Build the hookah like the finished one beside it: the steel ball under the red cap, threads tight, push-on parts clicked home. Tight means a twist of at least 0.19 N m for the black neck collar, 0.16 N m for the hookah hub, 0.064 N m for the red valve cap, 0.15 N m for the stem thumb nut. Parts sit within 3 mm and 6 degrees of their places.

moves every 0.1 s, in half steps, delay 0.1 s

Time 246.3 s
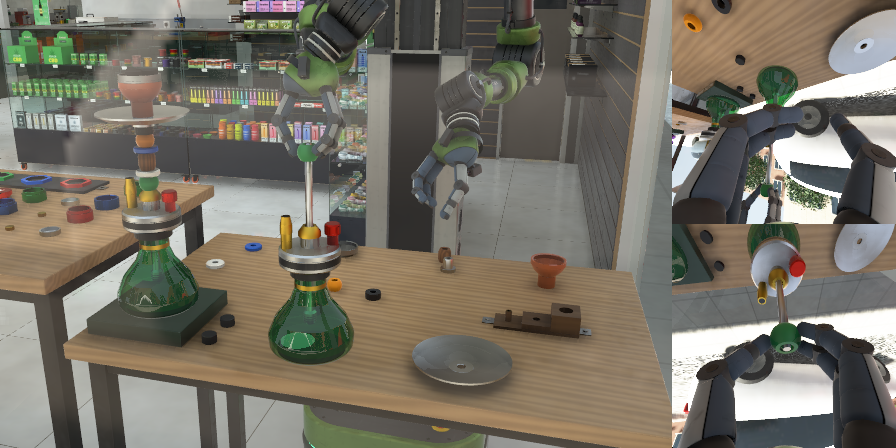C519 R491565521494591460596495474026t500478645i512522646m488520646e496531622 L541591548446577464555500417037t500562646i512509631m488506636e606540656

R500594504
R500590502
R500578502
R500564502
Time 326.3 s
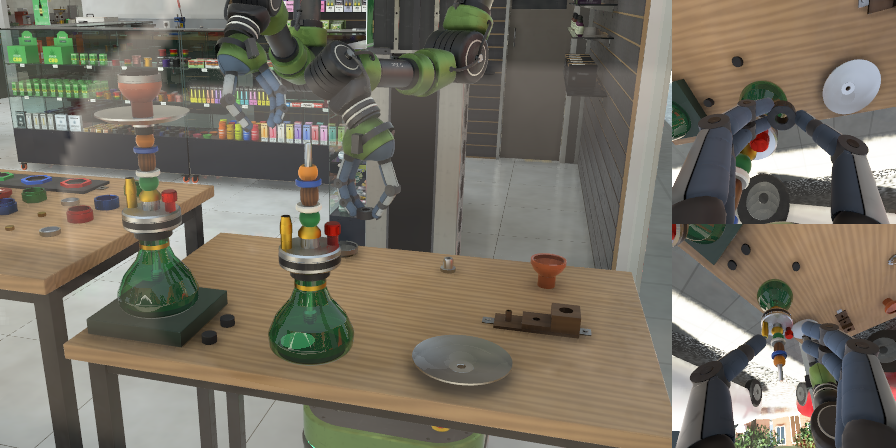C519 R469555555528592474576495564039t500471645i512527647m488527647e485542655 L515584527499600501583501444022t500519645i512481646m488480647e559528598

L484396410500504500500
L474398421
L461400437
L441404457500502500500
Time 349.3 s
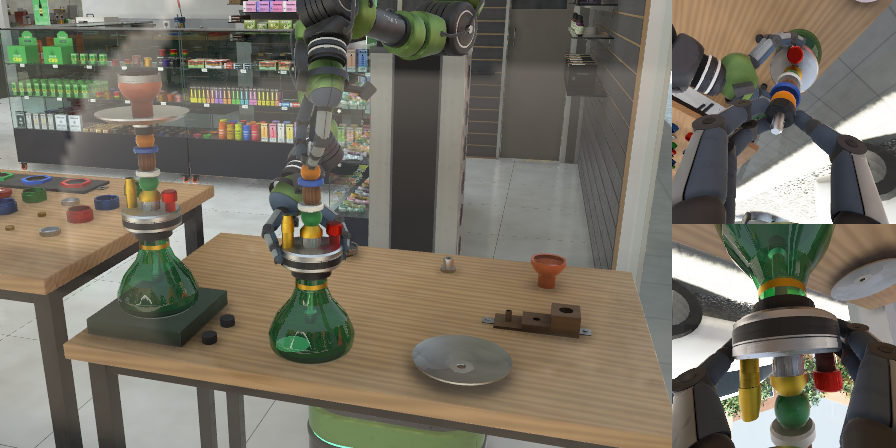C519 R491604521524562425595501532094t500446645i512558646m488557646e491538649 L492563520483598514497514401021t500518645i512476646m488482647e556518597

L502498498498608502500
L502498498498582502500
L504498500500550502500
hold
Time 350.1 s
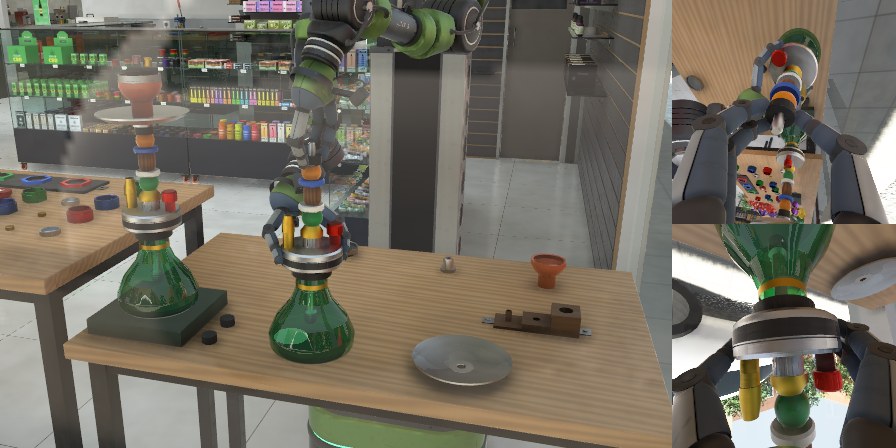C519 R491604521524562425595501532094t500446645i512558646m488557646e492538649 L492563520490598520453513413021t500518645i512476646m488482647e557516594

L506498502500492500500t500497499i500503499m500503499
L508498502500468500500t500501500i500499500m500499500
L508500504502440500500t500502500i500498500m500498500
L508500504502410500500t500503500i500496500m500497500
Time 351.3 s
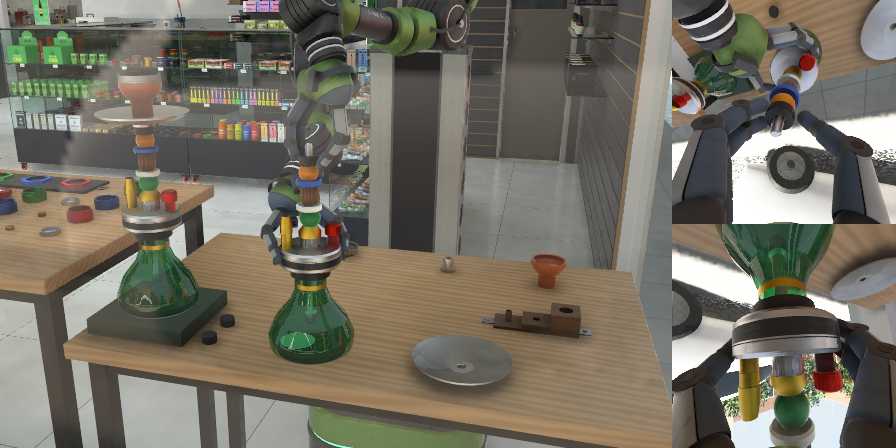C519 R491605521525562426595500532094t500446645i512558646m488557646e491538649 L493563521479597492585515449031t500524645i512475646m488475646e549513597

L502498506500380498500m500501500
L502496504500388498500
L502496504500402498500t500502500m500499500
L504496504500434500500
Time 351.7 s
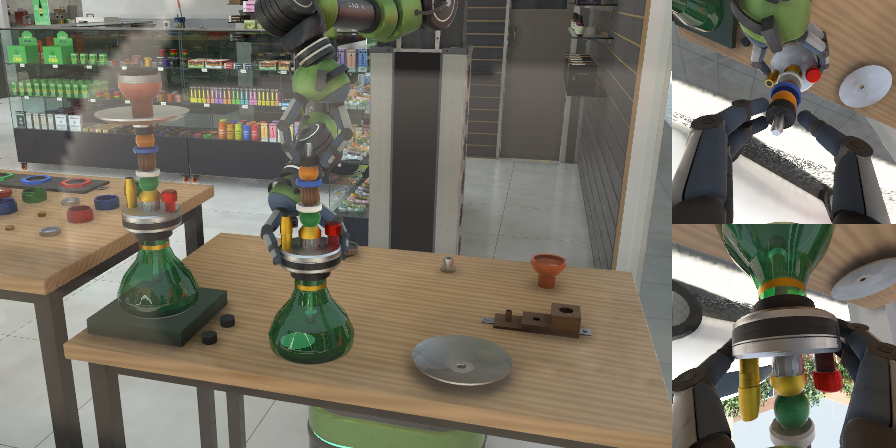C519 R491605521525562426595500532094t500446645i512558646m488557646e491538649 L492563521489597481598514512031t500524645i512476646m488476646e542502592

L504496504500466500500t500502500i500499500
hold
Lt500501500
hold
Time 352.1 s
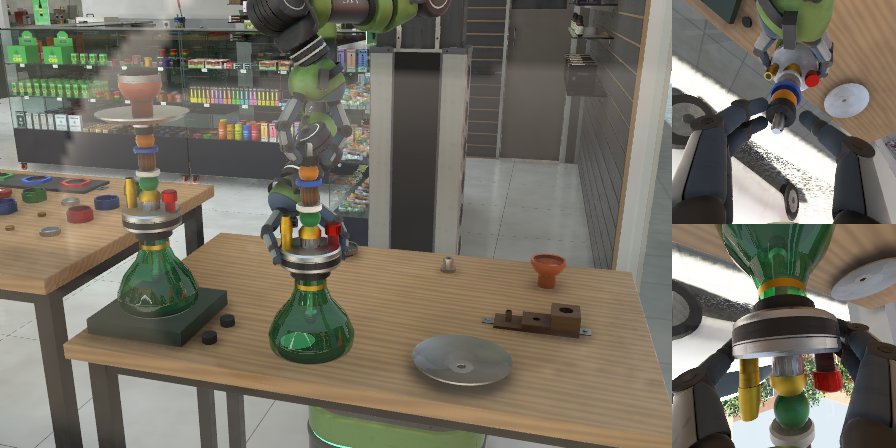C519 R491605521525562426595500532094t500446645i512558647m488557646e491538649 L493563521492598479595514527034t500526645i512475646m488475646e541499590

hold
L502498502500502500500t500496500i500504500m500504500
hold
L504498502500502500500t500496500i500504500m500504500
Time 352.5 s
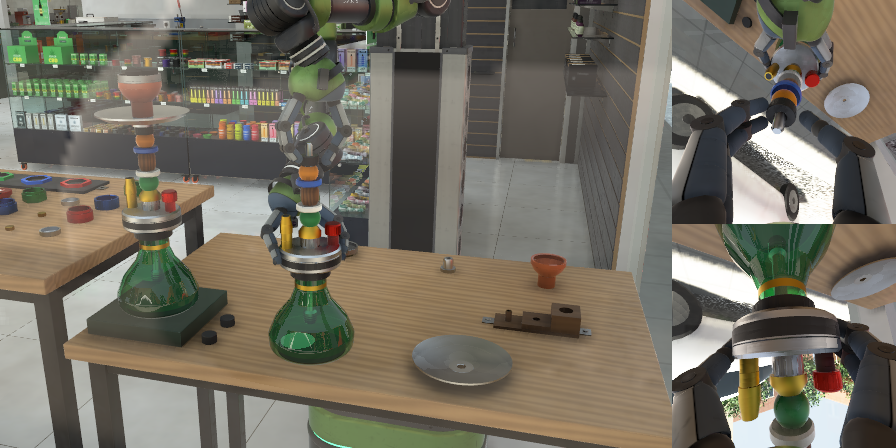C519 R491605521525562426595500532094t500446645i512558647m488557646e491538649 L492563521492598480595514526030t500524645i512476646m488477646e541499590

L504498504500508500500t500496500i500499500m500504500
L506498502500530500500t500496500m500504500
L506498502500558500500t500496500m500504500
L506498500498586502500t500499500i500501500m500501500
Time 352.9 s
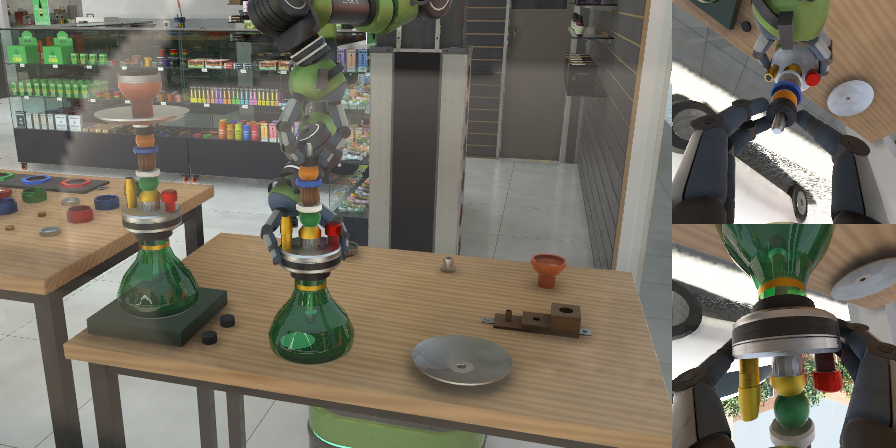C519 R491605521525562426595500532094t500446645i512558647m488557646e491538649 L492563520487598482599514506025t500520646i512475647m488480647e542502591

L506498500498606502500t500495498i500505499m500503499
L506498500498618500500t500491496i500509498m500507497
L506498500498622498500t500488495i500511497m500510496
L506498500498622498500i500510497
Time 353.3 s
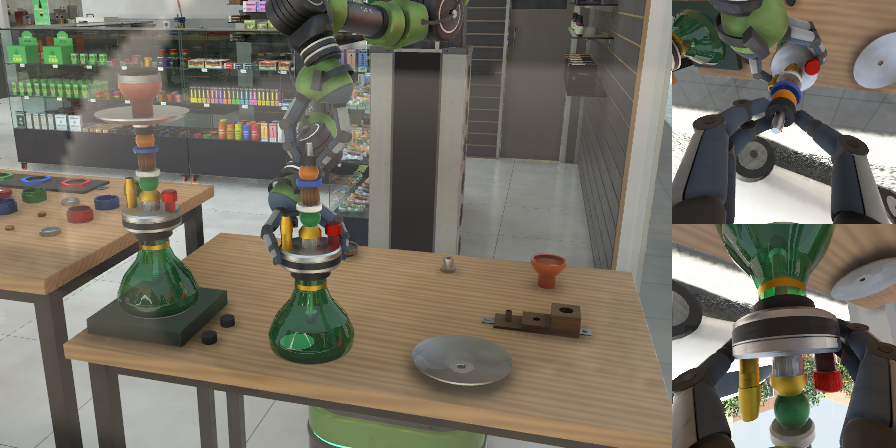C519 R491605521525562426595500532094t500446645i512558646m488557646e491538649 L492563520479597492586514450022t500519644i512477646m488481646e549513597

L504498500498622500500i500510497m500510497
L504498500498622500500
L504498498498622500500
L504498498498622500500
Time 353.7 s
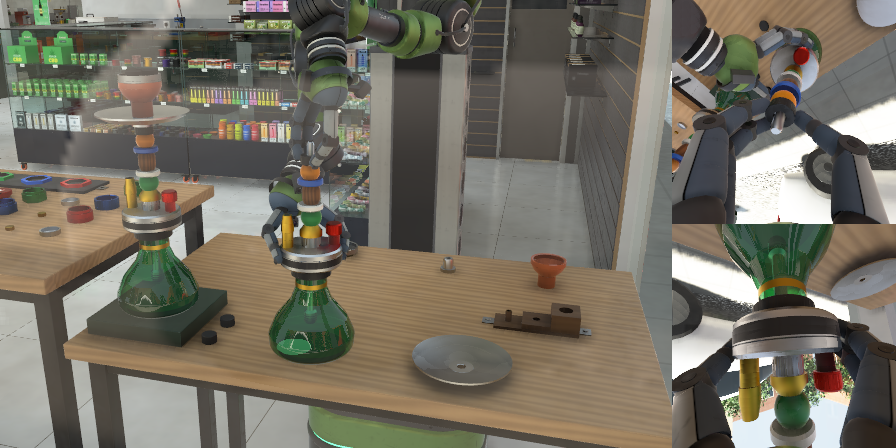C519 R491604521525562425595501532094t500446645i512558646m488557646e491538649 L492563520480598509524514404022t500519644i512477646m488481646e554517598

L504498498498622502500
L504498498498614502500
L502498498498598502500
R498498502500500498500 L504498498498566502500
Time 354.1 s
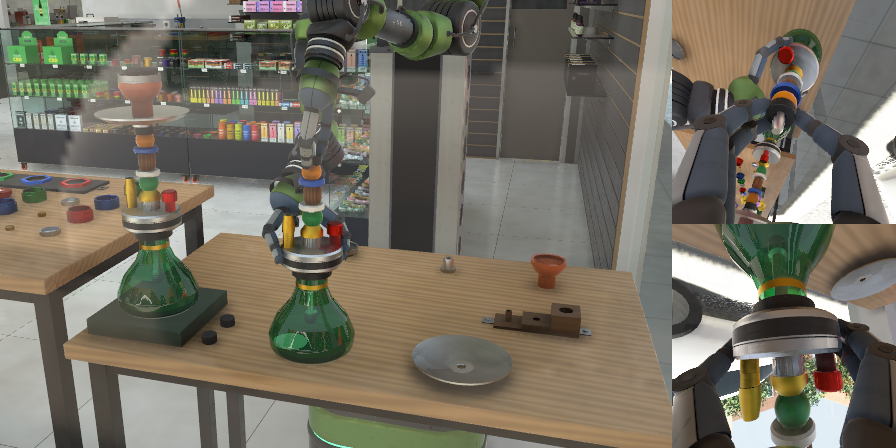C519 R491604521524562425595501532094t500447645i512558646m488557646e492538649 L492563520489598519462514409022t500519644i512477646m488482646e557517595

hold
hold
hold
hold
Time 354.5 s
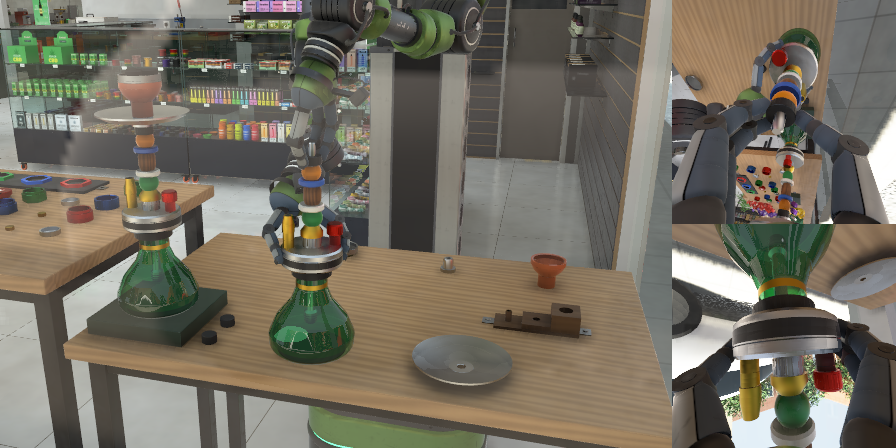C519 R491604521525562425595501532094t500447645i512558646m488557646e492538649 L492563520490598519454513412022t500519644i512477646m488482646e557516594

Lt500492497i500507498m500507498
L506498500502494500500t500497499i500502499m500502499
L508498502502470500500t500501500i500499500m500499500
L508498502502440498500t500502500i500498500m500498500
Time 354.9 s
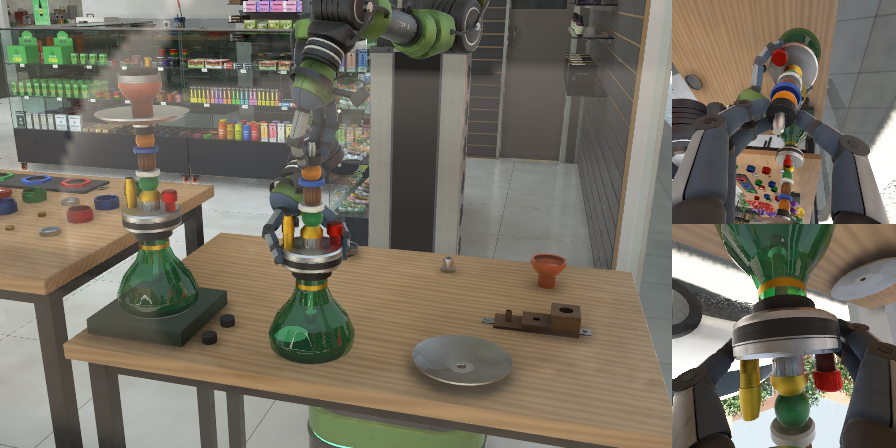C519 R491604521525562425595501532094t500447645i512558646m488557646e492538649 L492563520489597520458513410024t500520645i512477646m488481646e557516594

L508500504500410498500t500503500i500496500m500497500
L506498504500392500500i500498500
L506498506500382500500i500501500
L504496504500378500500i500501500
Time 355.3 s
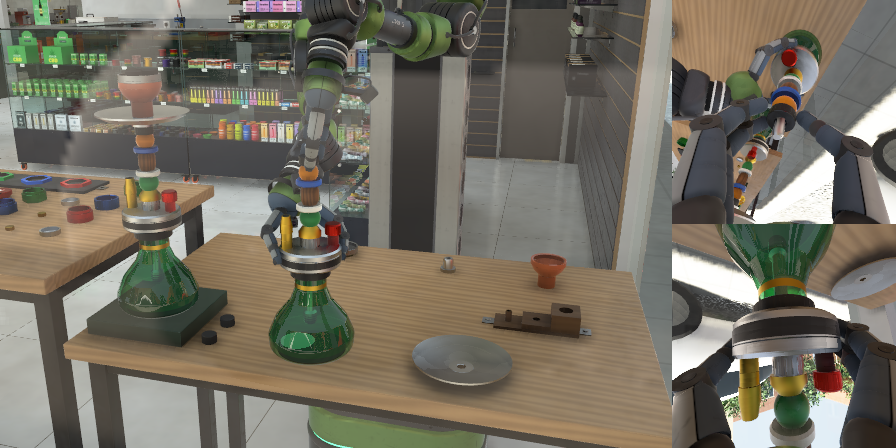C519 R491605521525562425595500532094t500446645i512558646m488557646e491538649 L493563520481597512513514402030t500523645i512475646m488476647e556518598

L502498504498378500500i500501500
L502498504498378500500m500502499
L502498506500378498500
L502498506500378498500m500503499
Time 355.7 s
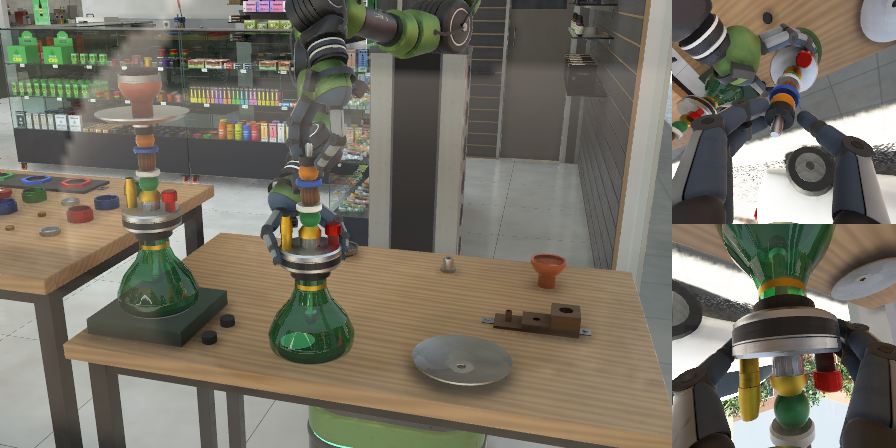C519 R491605521525562425595500532094t500446645i512558646m488557646e491538649 L493563521478597494580515442030t500523645i512476646m488476646e551515598

L500496506500378498500
L500496504500380500500
L502496504500388500500
L502496504500402500500t500502500m500498500
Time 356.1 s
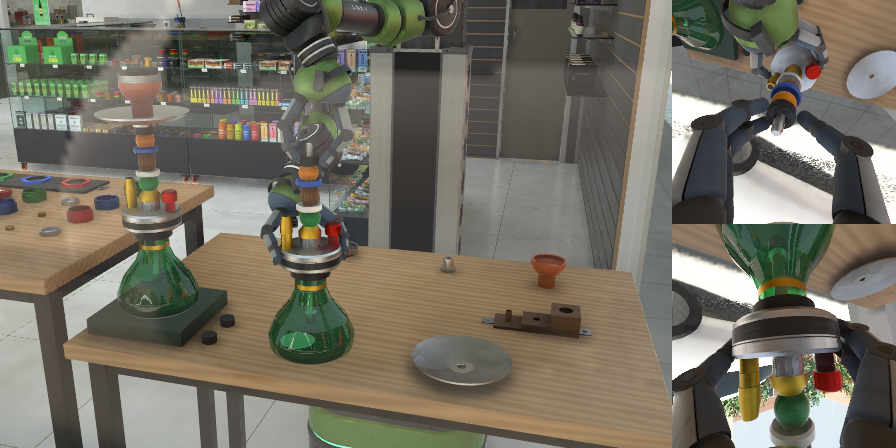C519 R491605521525562425595500532094t500446645i512558646m488557646e491538649 L492563521487597482599514506029t500523645i512475646m488478646e544506593

L504496504500434498500
hold
Lm500498501
hold
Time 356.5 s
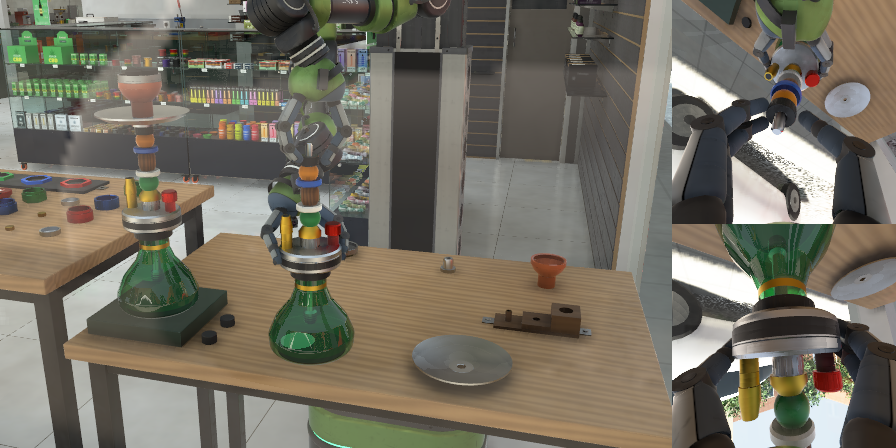C519 R491605521525562425595500532094t500446645i512558646m488557646e491538649 L493563521492598479595513527032t500525645i512475646m488476646e541499590

Li500500501
hold
Lt500497501i500499500m500505500
hold
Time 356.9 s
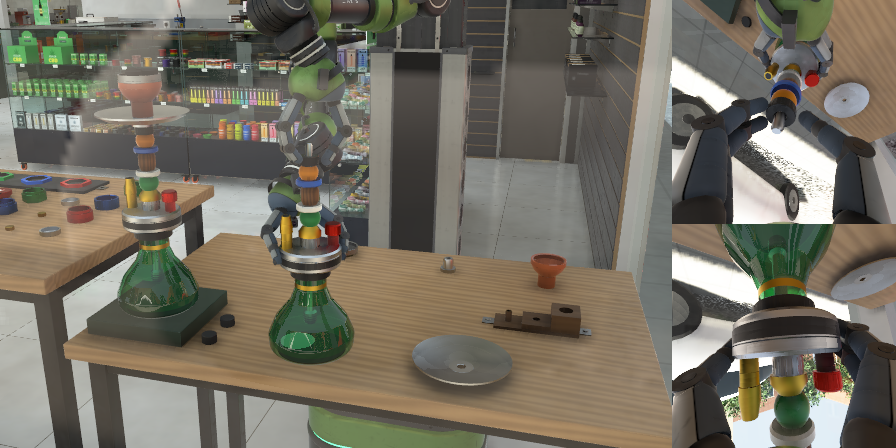C519 R491605521525562425595500532094t500446645i512558646m488557646e491538649 L493563521492598479595514527031t500524645i512474647m488477647e541499590

L502498504500502502500t500496501m500505500
Ri500469499m500470499 Lt500495500m500505500
L504498504500518500500t500495500m500505500
L504498502500544500500t500497500m500505500
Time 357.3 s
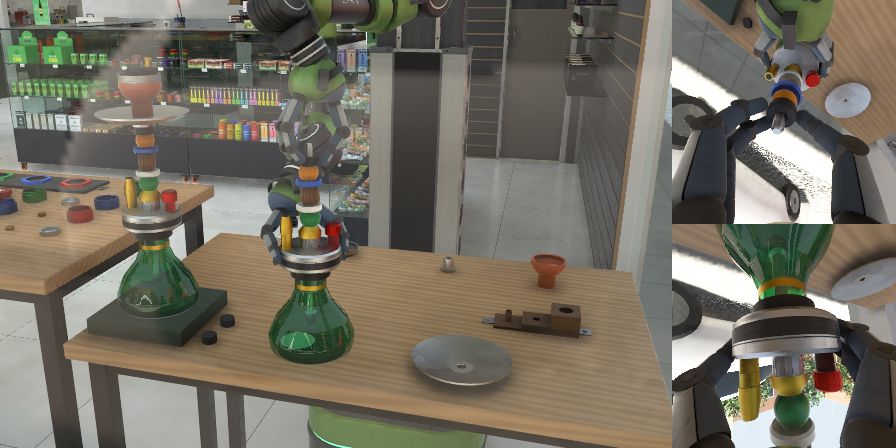C519 R491605521525562425595500532094t500446645i512558646m488557646e491538649 L492563521490598480597514521025t500520646i512474646m488481647e541500590

L504498500500574500500t500496499i500503500m500503499
L506500500500598500500t500492497i500506499m500506498
L506500500498612500500t500488495i500509498m500509496
L506498500498620500500t500487495i500509498m500510496
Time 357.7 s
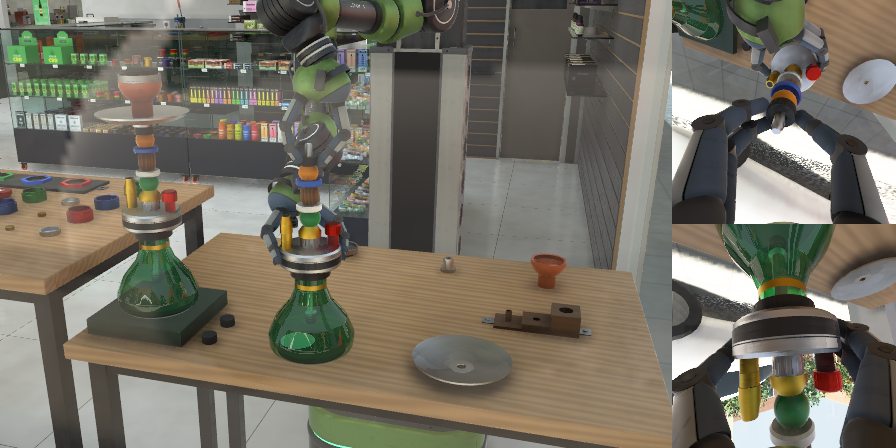C519 R491605521525562425595500532094t500446645i512558646m488557646e491538649 L492563520482597487596515475023t500519645i512476646m488481647e546509595

L506498500498622500500t500487495i500509498m500512496
L506498500498622500500
L504498500498622500500
L504498500498622500500
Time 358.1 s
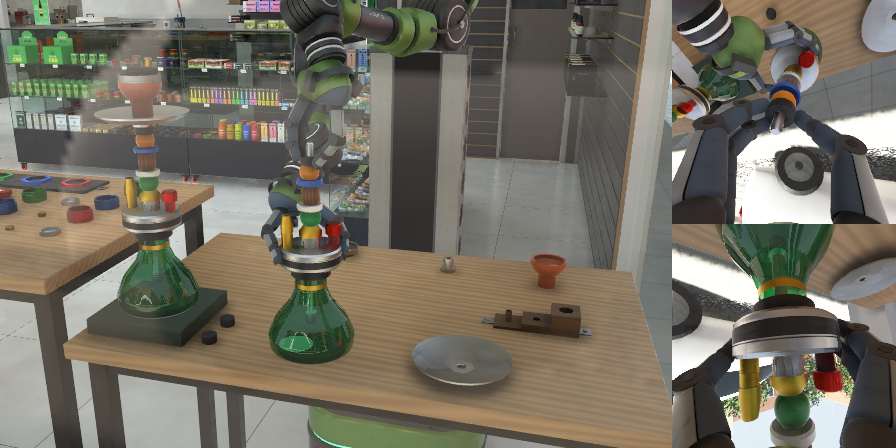C519 R491604521525562425595500532094t500446645i512558646m488557646e491538649 L492563520478597504548514413022t500518645i512477646m488481647e552516598

L504498498498622500500
L504498498498622500500
L504498498498616502500
L502498498498608502500
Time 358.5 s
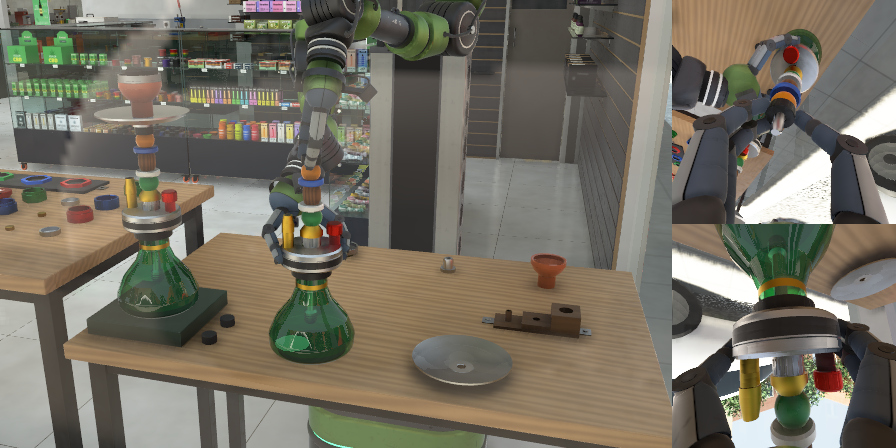C519 R491604521525562425595501532094t500447645i512558646m488557646e491538649 L492563520485598516489514402022t500518645i512477646m488482647e556517596

L502498498500582502500
L504498500500550502500
hold
hold
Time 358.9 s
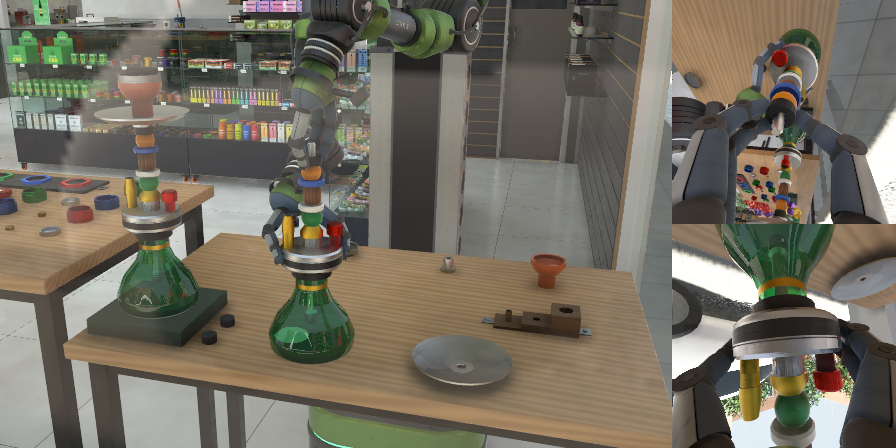C519 R491604521525562425595501532094t500447645i512558646m488557646e491538649 L492563520490598520454513412022t500518645i512477646m488482647e557516594

L506498502500500500500
hold
hold
Lt500491497i500506498m500509497
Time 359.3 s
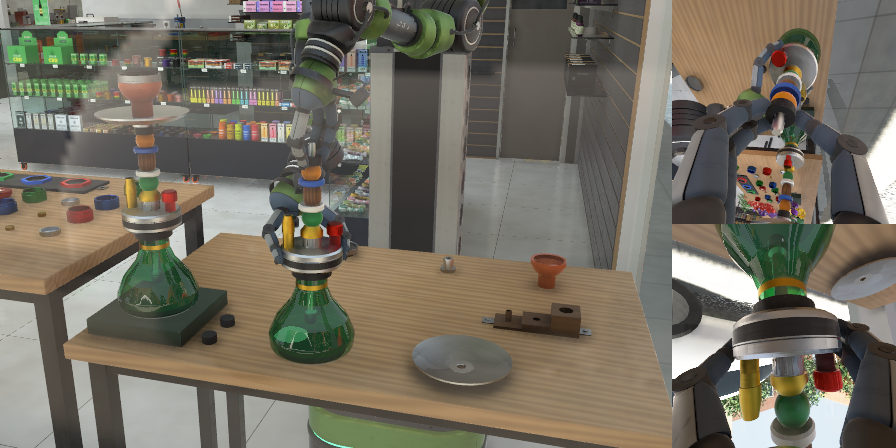C519 R491604521525562425595501532094t500447645i512558646m488557646e492538649 L492563520490598520453513412022t500518645i512477646m488482647e557516594

L506498502502492500500t500497499i500502499m500503499
L508498504502468500500t500501500i500499500m500499500
L508498504502440500500t500502500i500498500m500498500
L508500504500412500500t500503500i500496500m500497500
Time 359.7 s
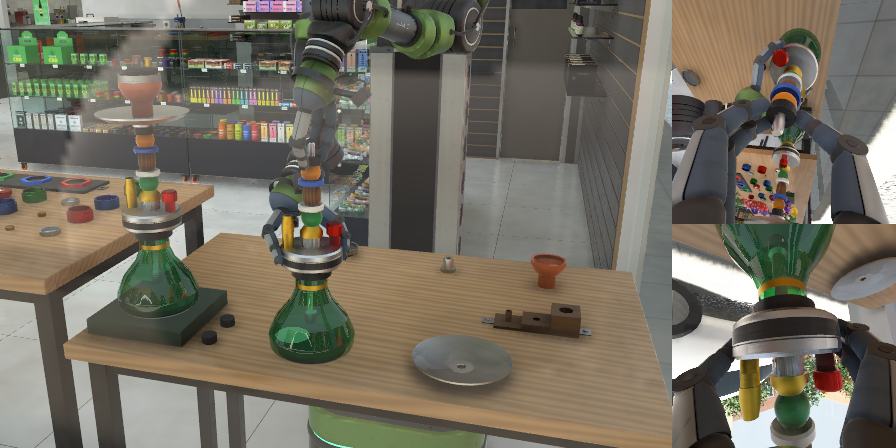C519 R491604521525562425595500532094t500446645i512558646m488557646e491538649 L492563520487597518472514405026t500521645i512476646m488478647e557517595

L508500504500392500500t500504500i500495501m500497500
L506498506500382500500i500498500m500498499
L504496506500378500500i500502500
L502498506500378500500
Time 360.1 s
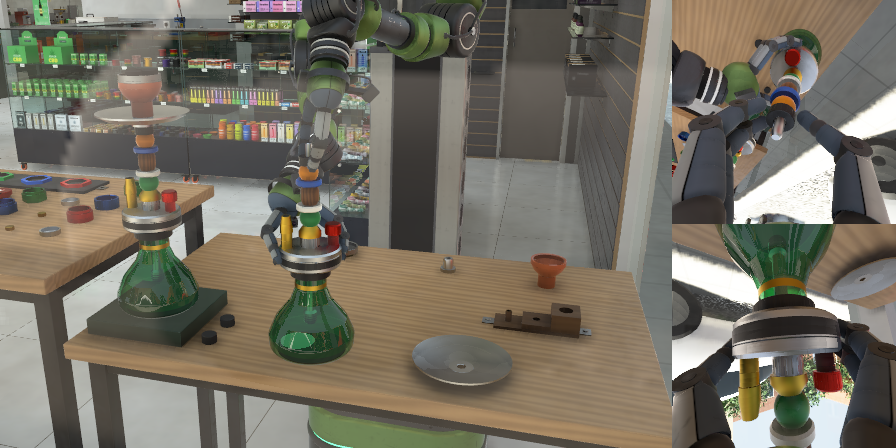C519 R491605521525562425595500532094t500446645i512558646m488557646e491538649 L493563520478597506539514409033t500524645i512474646m488475647e555518598

L502498504500378500500
L500498504500378498500
L502498506500378498500
L500496506500378498500
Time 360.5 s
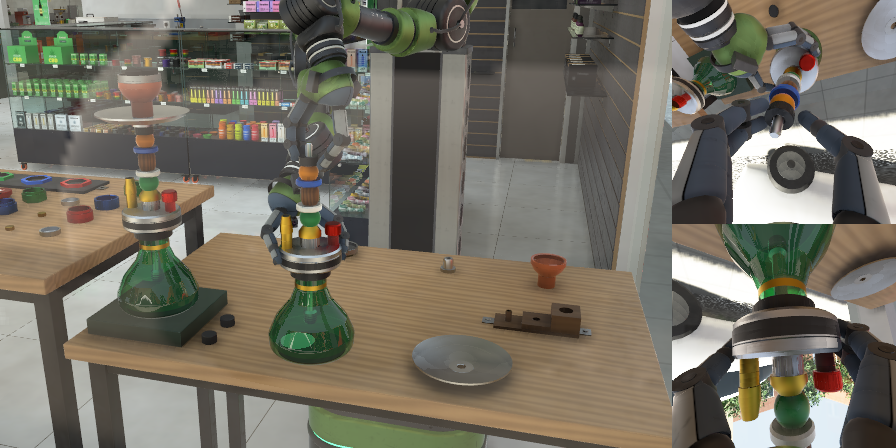C519 R491605521525562425595500532094t500446645i512558646m488557646e491538649 L493564521479597490589515457032t500524645i512475646m488475646e549513597

L500496506500380498500m500501500
L502496504500388500500
L502496504500402500500t500501500m500499500
L504496504500434500500t500502500i500499500
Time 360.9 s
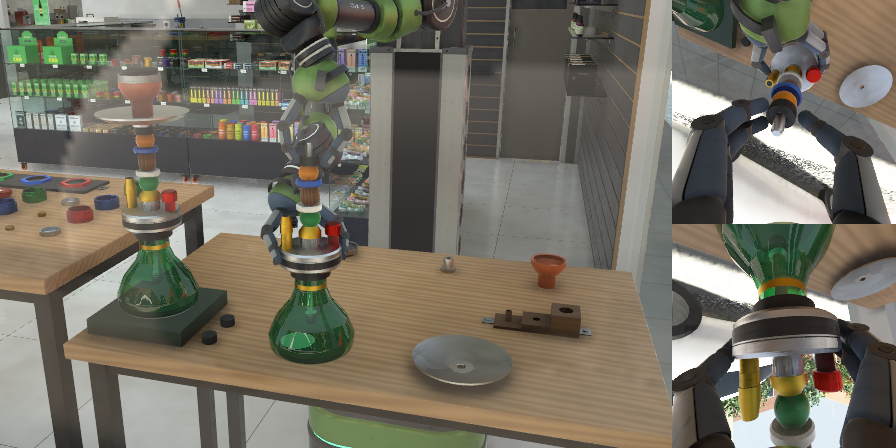C519 R491605521525562425595500532094t500446645i512558646m488557646e491538649 L492564521488597481598514512032t500524645i512475646m488476646e542503592

hold
hold
L504498502500498500500
hold
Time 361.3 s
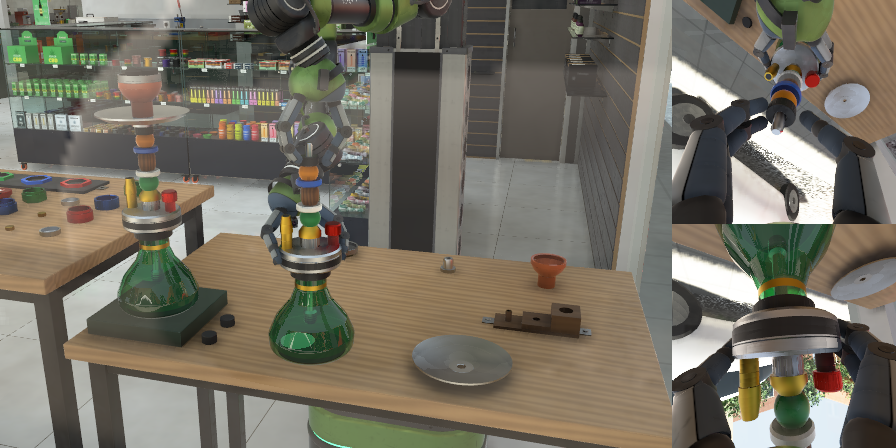C519 R491605521525562425595500532094t500446645i512558646m488557646e491538649 L493563521491597479595514527034t500526645i512474646m488475646e541500590

hold
hold
Lt500495500i500505500m500505500
L502496504500502500500
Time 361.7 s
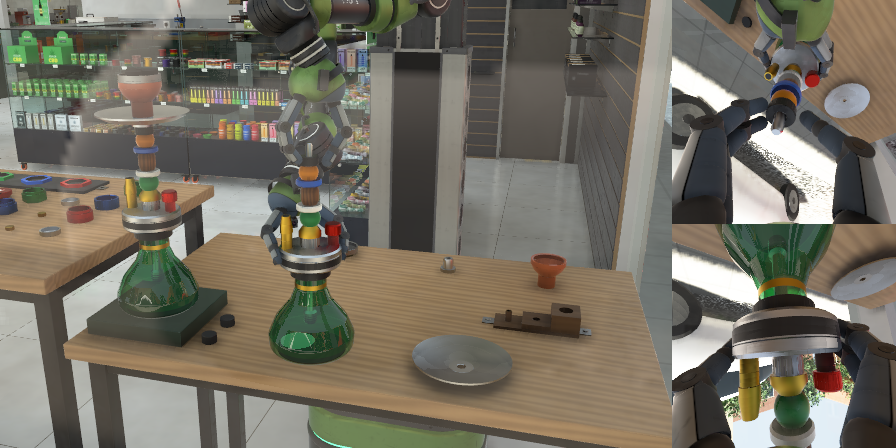C519 R491605521525562425595500532094t500446645i512558646m488557646e491538649 L493563521492598479595514527031t500524645i512475647m488476646e541499590

Lt500495500
L504496504500508500500t500495500i500499500m500505500
L504498502500530500500t500495500m500505500
L506498500500558500500t500501500
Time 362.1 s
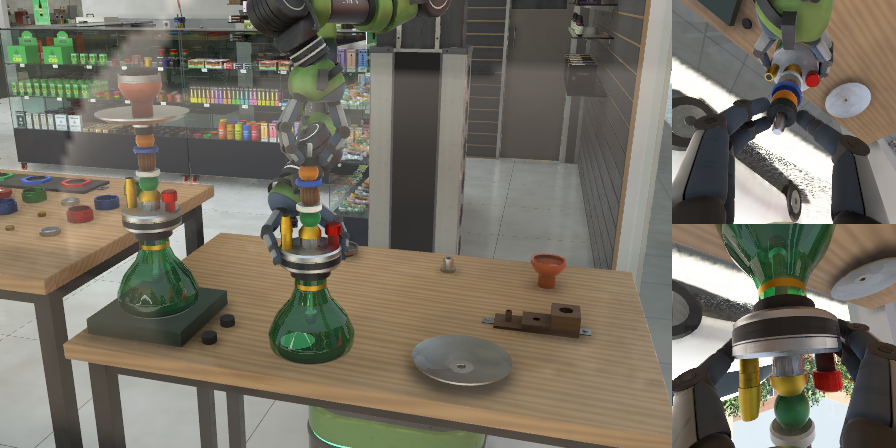C519 R491605521525562425595500532094t500446645i512558646m488557646e491538649 L492563521490598480597514521025t500520646i512475647m488480647e541501591

L506498500500588500500t500497499i500504499m500502499
L506498500498606500500t500492497i500508498m500505498
L506500500498616500500t500487495i500511497m500508497
L506498500498620500500t500487495i500511497m500509496
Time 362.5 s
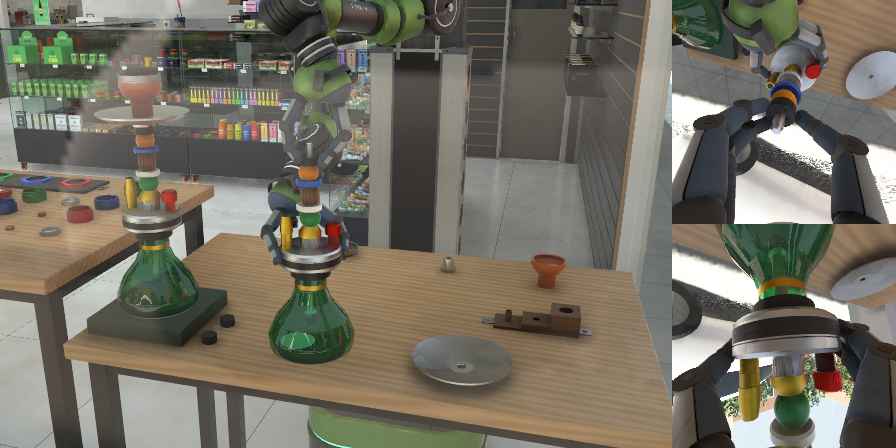C519 R491605521525562425595500532094t500446645i512558646m488557646e491538649 L492563520481597488593514466023t500519645i512477646m488481646e547510596

L506498500498622500500
L506498500498622500500t500489496i500511497m500510497
L504498500498622500500
L504498498498622500500
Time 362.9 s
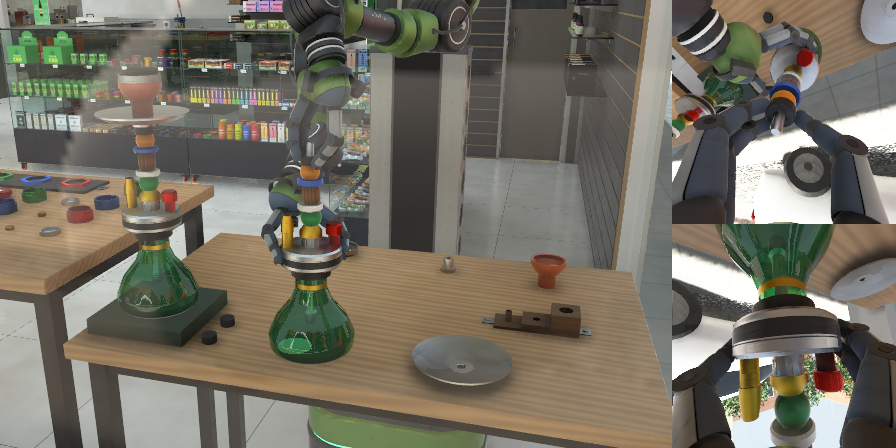C519 R491604521525562425595501532094t500447645i512558646m488557646e491538650 L492563520479597506540514410022t500518645i512477646m488482646e553517598

L504498498498622500500
L504498498498622502500
L504498498498612502500
L502500498498598502500
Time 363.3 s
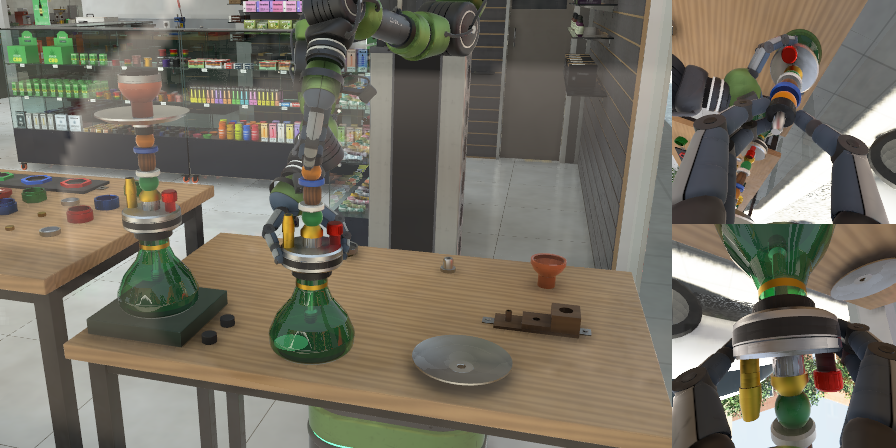C519 R491604521525562425595501532094t500447645i512558646m488558646e492538649 L492563520487598518474514404022t500519645i512477646m488482646e556517596

L504500500500566502500
hold
hold
L506498500500502500500
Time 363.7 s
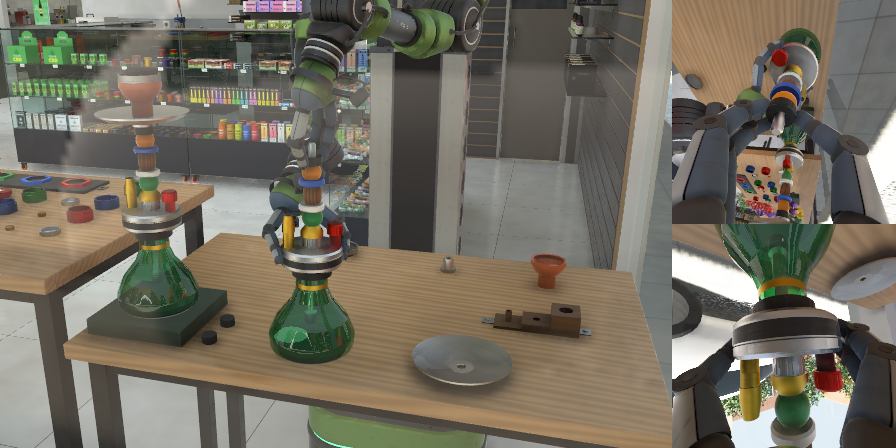C519 R491604521525562425595501532094t500447645i512558646m488557646e492538649 L492563520490598520454513412022t500519645i512477646m488482646e557516594

hold
hold
L506500502t500494499i500505499m500504499
L506500502500494500500t500501500i500501500m500501500
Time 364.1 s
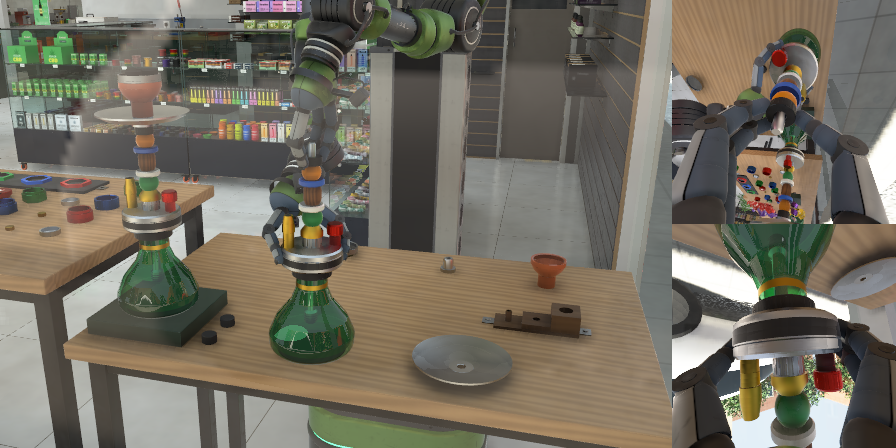C519 R491604521525562425595501532094t500447645i512558646m488557646e492538649 L492563520491598520454513412022t500519645i512477646m488482646e557516594

L508500504500470500500t500501500i500498500m500499500
L510500504502440500500t500502500i500497500m500497500
L510500506502410500500t500503500i500496500m500496500
L508500506502390500500i500498500
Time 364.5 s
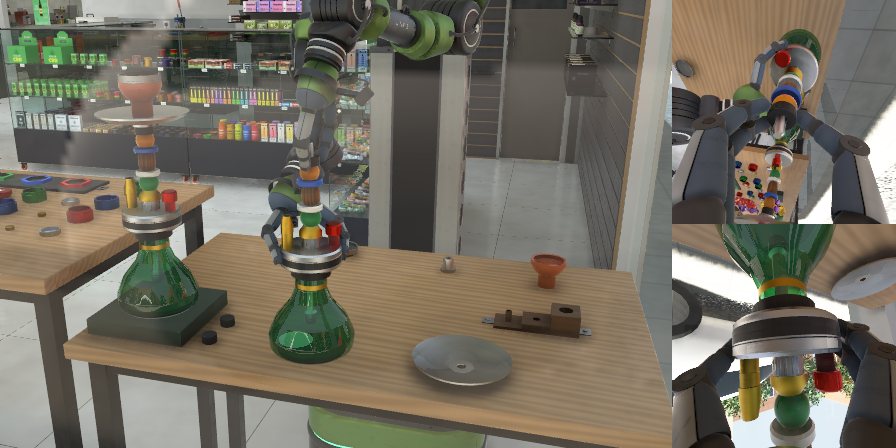C519 R491605521525562425595500532094t500447645i512558646m488557646e491538649 L492563520486597517479514403029t500522645i512475646m488477647e557518596

L506498508500382500500t500502499i500501500m500499499
L504496508498378500500i500501500
L504498508498378500500
L502498506498378500500m500501500
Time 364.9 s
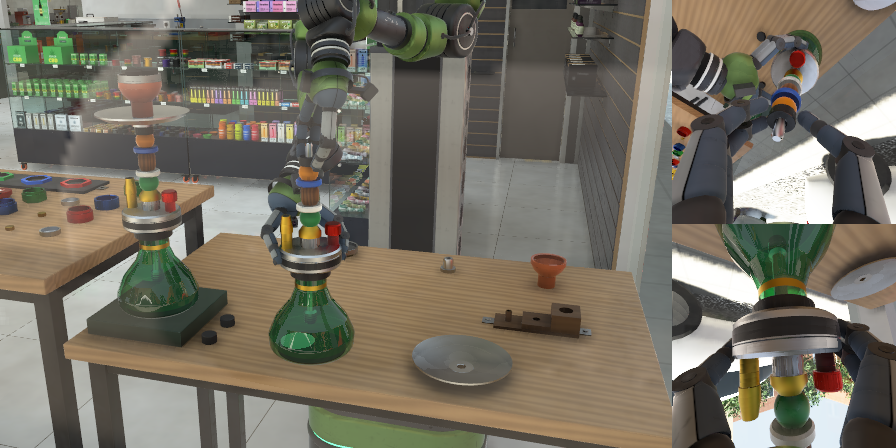C519 R491605521525562425595500532094t500447645i512558646m488557646e491538649 L493564521477597502555514417032t500524644i512475646m488475646e554518599

L502498506500378500500m500502500
L502496506500378498500
L502496506500378498500
L502496506500380498500m500503499
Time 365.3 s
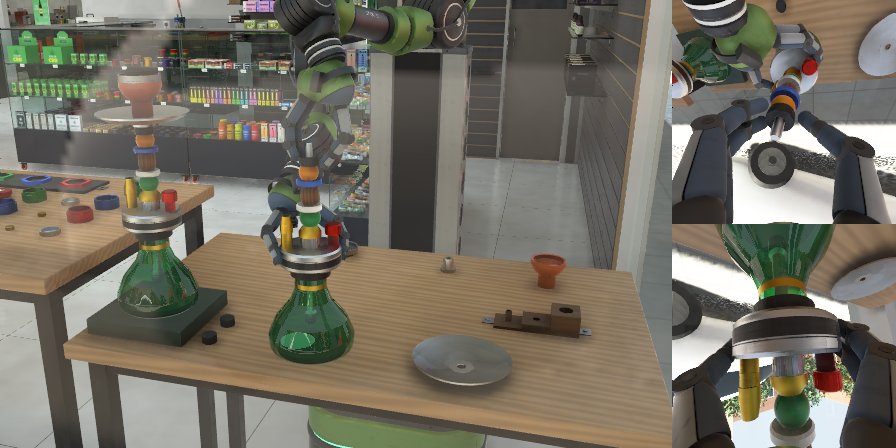C519 R491605521525562425595500532094t500447645i512558646m488557646e491538649 L493564521481597488593514465032t500524644i512475646m488475647e548512597

L502496504500388500500
L502496504500404500500m500503499
L504496504500436500500
L504498504500466500500m500503499
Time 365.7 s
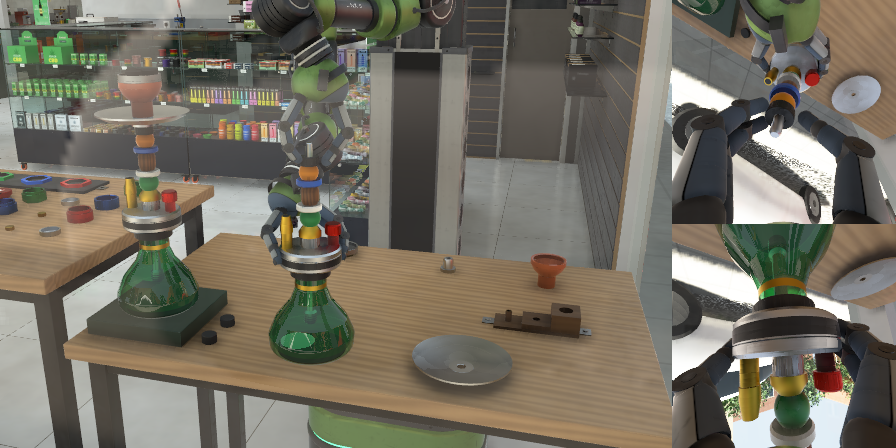C519 R491605521525562425595500532094t500447645i512558646m488557646e491538649 L493563521490597479597514521031t500524644i512475646m488476646e542502592

hold
Lm500504499
hold
hold
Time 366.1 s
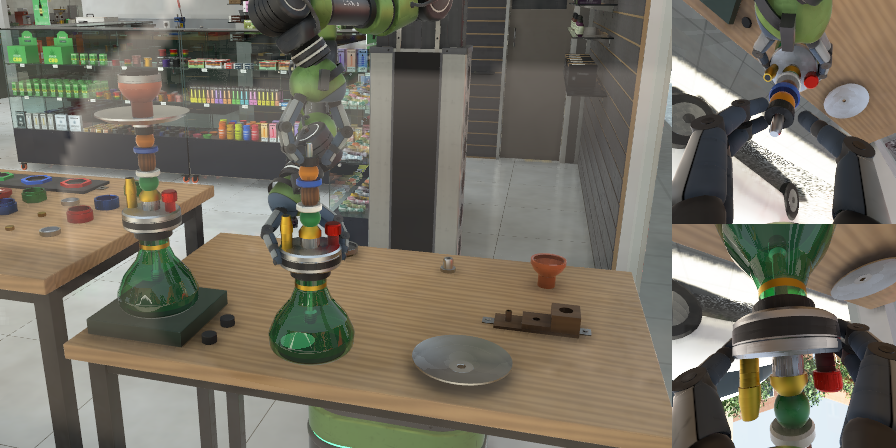C519 R491605521525562425595500532094t500447645i512558646m488557646e491538649 L493564522492597479595514527031t500524644i512475646m488476646e541501591

L504498504500502500500t500497501i500505500m500500501
Lm500499500
L504498502500502500500i500499500
L504498502500508500500t500496501i500499500
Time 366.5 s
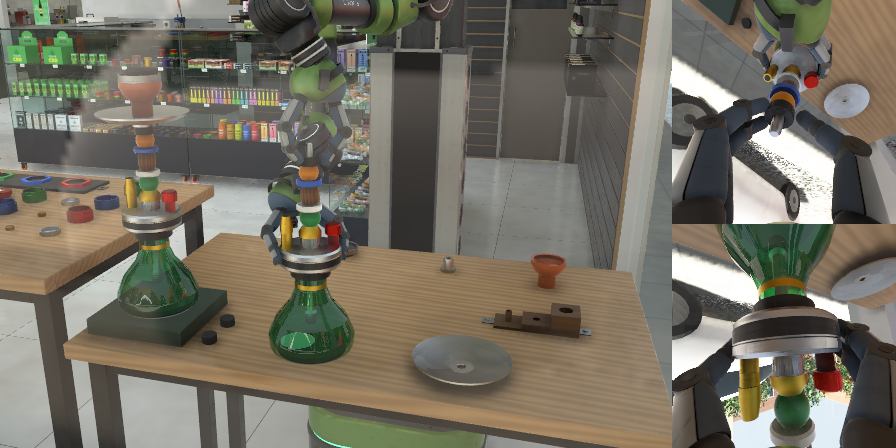C519 R491605521525562425595500532094t500446645i512558646m488557646e491538649 L493564522491597479596514526029t500521645i512475647m488475646e541501591

L504498502500530500500t500495500
L506498502500558500500t500495500
L506496500500588500500t500494500
L506496500500606500500t500497499i500503499m500502500
